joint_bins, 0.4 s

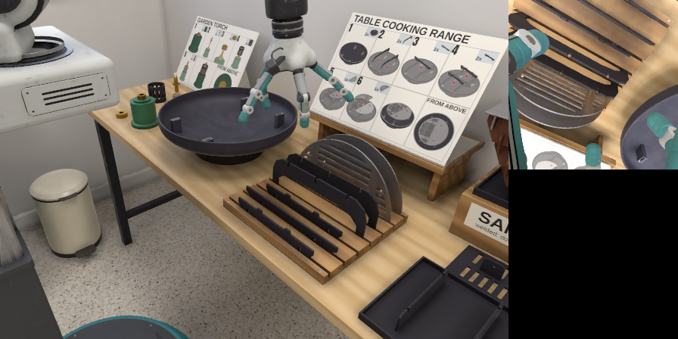R joints 22 24 121 -5 30 -82, 493 -183 250, 8 -8 -99, 42 91 -4, 120, tips 0 -71 147, 112 -36 129, 39 54 147, -39 54 147, -112 -36 129. Torso joints 837. Base. Camera -51 -716 568, 54 65 -53, 77 -63 1

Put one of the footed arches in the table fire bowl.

126 136 129 101 111 198 146 128 137 128 128 128 128 122 120 128 134 120 128 128 128 128 128 128 128 128
